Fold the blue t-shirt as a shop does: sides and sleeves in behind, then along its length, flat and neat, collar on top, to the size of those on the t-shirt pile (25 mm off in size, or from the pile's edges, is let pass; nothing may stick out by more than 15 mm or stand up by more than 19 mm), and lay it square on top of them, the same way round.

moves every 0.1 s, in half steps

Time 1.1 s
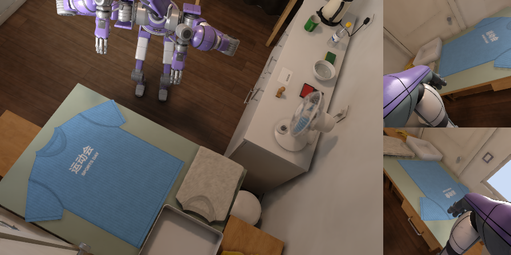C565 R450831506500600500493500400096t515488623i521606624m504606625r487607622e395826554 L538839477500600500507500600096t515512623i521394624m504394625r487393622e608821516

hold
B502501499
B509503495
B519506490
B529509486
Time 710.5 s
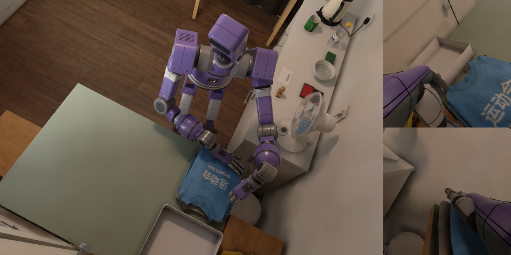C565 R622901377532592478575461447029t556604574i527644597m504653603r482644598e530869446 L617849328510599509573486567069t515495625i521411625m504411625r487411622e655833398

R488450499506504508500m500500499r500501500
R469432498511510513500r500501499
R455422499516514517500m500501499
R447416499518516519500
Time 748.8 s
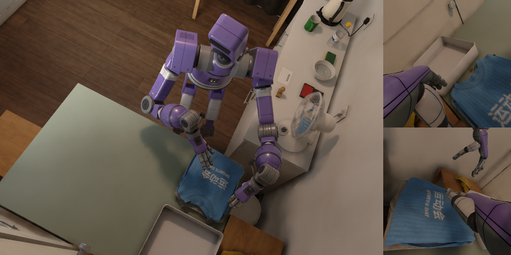C565 R571861380500600501555500417029t555604574i526644597m505653602r483644598e512859437 L619849325508599508571488570096t516512623i521396625m504393625r487393622e655831397

R413480492502518501500
R415480492504518501500
R418480491503518503500
R422482490503516503500
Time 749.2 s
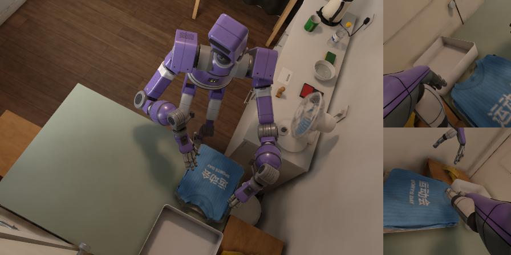C565 R553857378500600502544502410029t555604574i526644597m505653602r483644598e503855440 L618849325508599508571488570096t516512623i521396625m504393625r487393622e655831397

R448490495501510502500
R482496499502504501500
hold
hold
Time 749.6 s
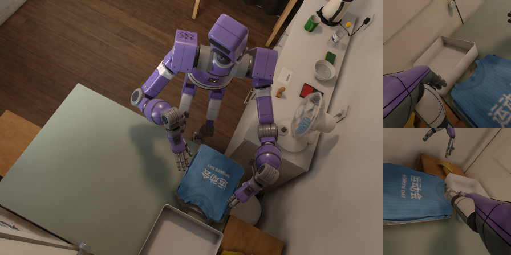C565 R547856377499600504540504408029t555604574i526644597m505653602r483644598e500854441 L619849325508599508571488570096t516512623i521396625m504393625r487393622e655831397

hold
hold
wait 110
Rt504498501i500498502
Rt520479513i498489511m500493507r500498503
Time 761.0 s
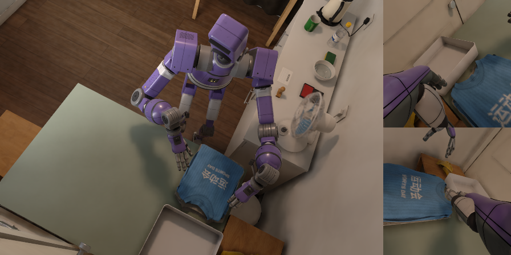C565 R547856377499600504540504408030t557603575i526642598m505653602r483644598e500854441 L618849325508599508571488570096t516512623i521396625m504393625r487393622e655831397

Rt521449532i496478520m500477517r502489511
Rt497421545i495470522m499463520r504475519
Rt452408539i497478515m499464515r504470519
Rt442429520i498482509m500478507r503475513
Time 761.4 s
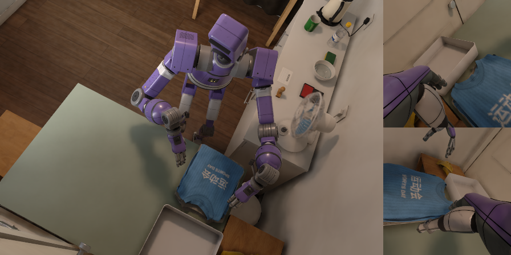C565 R547856377499600504540504408083t548515625i522612622m504614624r486617618e500854441 L619849325508599508571488570096t516512623i521396625m504393625r487393622e655831397

Rt456461504m500488502r501485506
Rt480483497m500495501r501493502
Rt492494498
hold
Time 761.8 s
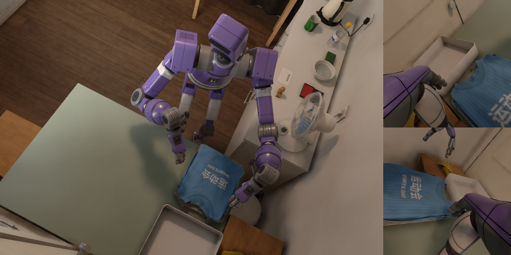C565 R547856377499600504540504408096t516489623i521606624m504607625r488607621e500854441 L619849325508599508571488570096t516512623i521396625m504393625r487393622e655831397

hold
hold
hold
hold
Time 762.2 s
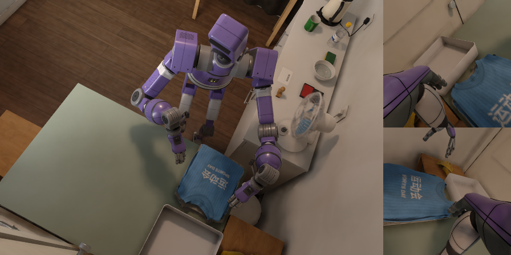C565 R547856377499600504540504408096t515488623i521606624m504607625r488607621e500854441 L618849325508599508571488570096t516512623i521396625m504393625r487393622e655831397

hold
hold
hold
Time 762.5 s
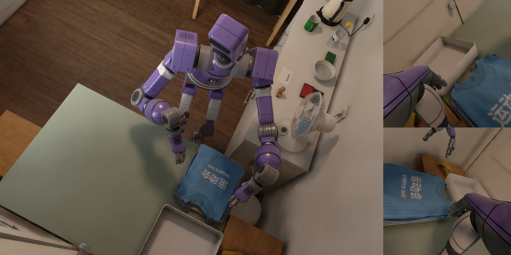C565 R547856377499600504540504408096t515488623i521606624m504607625r488607621e500854441 L618849325508599508571488570096t516512623i521396625m504393625r487393622e655831397

hold
hold
hold
hold
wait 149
done
